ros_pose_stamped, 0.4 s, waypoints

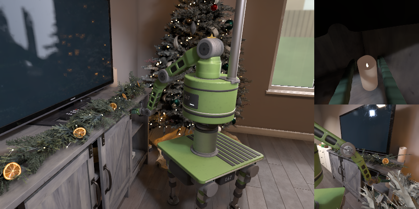R 306 -822 126, 35 -91 -22, -93 -36 0, 90. Camera 1037 1026 838, -48 -82 -31, -87 50 2
pose: {position: {x: 0.3060, y: -0.8219, z: 0.1261}, orientation: {x: 0.645, y: -0.444, z: 0.512, w: 0.354}}
gripper: {position: 0.0899}

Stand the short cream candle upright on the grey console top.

pose: {position: {x: 0.3063, y: -0.8221, z: 0.1260}, orientation: {x: 0.645, y: -0.444, z: 0.511, w: 0.354}}
gripper: {position: 0.0499}
